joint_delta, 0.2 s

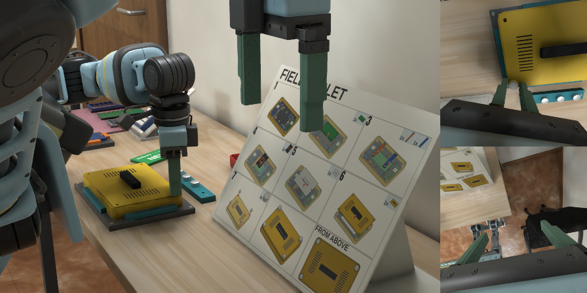R joints 45 132 18 102 138 -103 22, 365 -404 1102, -1 -1 -100, 0 -100 1, 110. L joints 121 40 -78 117 90 -100 -123, 462 157 811, 0 0 -100, 34 94 0, 25. Torso joints 251. Base. Camera 21 -1011 1283, 40 87 -31, 90 -43 -3

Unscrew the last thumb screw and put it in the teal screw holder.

L500500500500500500500484
